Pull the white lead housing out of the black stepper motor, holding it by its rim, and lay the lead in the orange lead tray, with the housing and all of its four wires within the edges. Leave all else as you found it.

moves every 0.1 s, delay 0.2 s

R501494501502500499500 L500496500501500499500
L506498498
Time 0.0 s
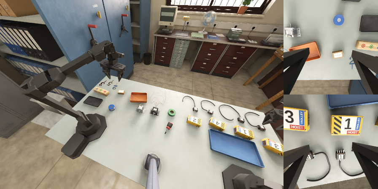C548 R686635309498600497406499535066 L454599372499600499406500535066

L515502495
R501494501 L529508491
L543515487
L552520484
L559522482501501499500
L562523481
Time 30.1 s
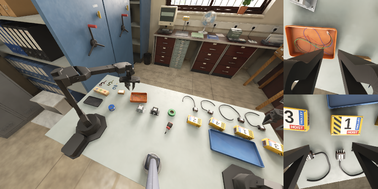C548 R687635309498600497406499535066 L475631385508600500400508503022

L475481493502500498500
L483486495
hold
hold
hold
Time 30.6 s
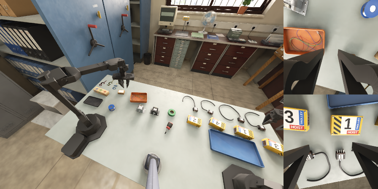C548 R686635309498600497406499535066 L467627383508600500400508503022

hold
hold
hold
hold
hold
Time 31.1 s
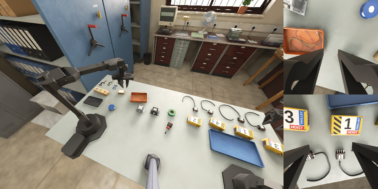C548 R686635309498600497406499535066 L466627383508600500400508503022

hold
hold
hold
hold
hold
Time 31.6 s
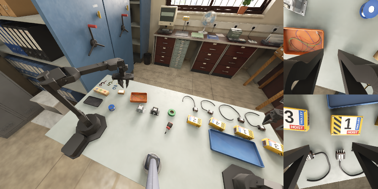C548 R686635309498600497406499535066 L466627383508600500400508503022

done
